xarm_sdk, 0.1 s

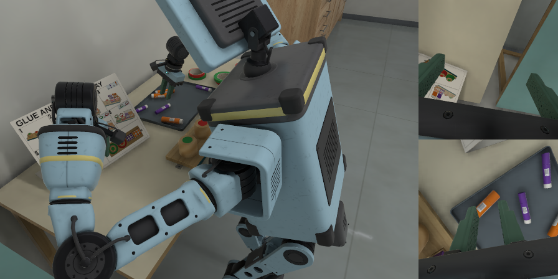R 531 -217 170, 30 15 -94, 91 -33 23, 28. L 395 341 306, 20 1 -98, 0 100 1, 110. Base. Camera -116 698 833, 34 -69 -64, -91 -42 -3
right.set_servo_cartesian([530.9, -217.4, 169.9, 166.0, -13.8, 73.4])
right.set_gripper_position(213)
left.set_servo_cartesian([394.5, 340.7, 306.5, 179.4, 11.4, 179.8])
left.set_gripper_position(850)
base.move(0.0, 0.0, 0.0)

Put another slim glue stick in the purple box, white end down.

right.set_servo_cartesian([530.6, -217.4, 170.0, 166.0, -13.7, 73.4])
left.set_servo_cartesian([394.1, 340.7, 306.8, 179.5, 11.4, 179.8])
base.move(5.8, 12.2, -0.8)
